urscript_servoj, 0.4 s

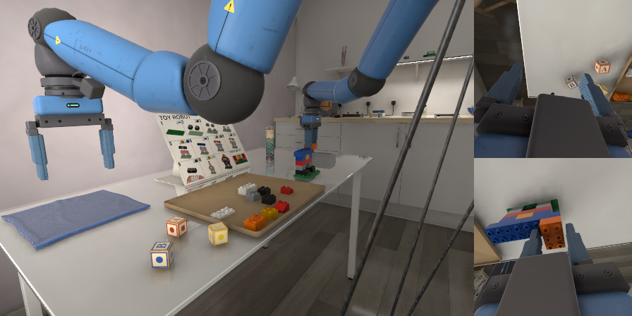R joints 32 32 63 0 -95 -39, 542 -506 122, 0 0 -100, 12 -99 0, 41. L joints 20 19 96 0 -115 -20, 509 372 183, 0 0 -100, 0 -100 0, 94. Torso joints 714. Base. Camera -17 484 276, 70 -69 -19, -70 -71 -3
servoj([0.5614, 0.5642, 1.1032, 0.0001, -1.6667, -0.6784]) # right
rq_move(143) # right
servoj([0.3510, 0.3294, 1.6724, -0.0001, -2.0020, -0.3510]) # left
rq_move(0) # left
set_torso([0.714])
set_base([0.000, 0.000, 0.0000])

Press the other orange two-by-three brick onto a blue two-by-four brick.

servoj([0.4967, 0.4520, 1.3903, -0.0007, -1.8388, -0.4764]) # right
servoj([0.3521, 0.3292, 1.6722, 0.0005, -2.0016, -0.3519]) # left
set_base([0.000, 0.000, 0.0001])
